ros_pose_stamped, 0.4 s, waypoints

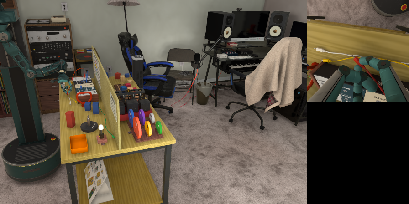R 181 393 867, 22 15 -96, -89 43 -14, 20, tips 0 28 103, 11 6 150, -11 7 150. Base. Camera 2300 407 1792, -84 31 -45, 33 94 3
pose: {position: {x: 0.1810, y: 0.3931, z: 0.8671}, orientation: {x: -0.535, y: 0.834, z: 0.002, w: 0.136}}
gripper: {position: 0.0196}
thumb: {thumb_x: 0.0000, thumb_y: 0.0283, thumb_z: 0.1030}
index: {index_x: 0.0111, index_y: 0.0064, index_z: 0.1505}
middle: {middle_x: -0.0115, middle_y: 0.0066, middle_z: 0.1504}
base: {forward: 0.0000, left: 0.0000, turn_left: 0.000}

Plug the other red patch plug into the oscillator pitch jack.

pose: {position: {x: 0.1336, y: 0.4152, z: 0.8948}, orientation: {x: -0.472, y: 0.850, z: 0.216, w: 0.091}}
gripper: {position: 0.0053}
thumb: {thumb_x: 0.0000, thumb_y: 0.0282, thumb_z: 0.1031}
index: {index_x: -0.0010, index_y: -0.0010, index_z: 0.1430}
middle: {middle_x: 0.0006, middle_y: -0.0009, middle_z: 0.1429}
